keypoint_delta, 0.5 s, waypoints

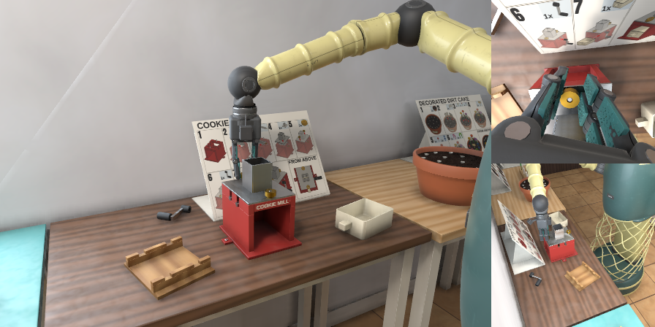R -4 313 931, -1 100 0, 100 1 8, 26. Base. Camera 469, 0 30 95, 100 1 0

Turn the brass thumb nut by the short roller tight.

R512499493522501535481500464 B500500500
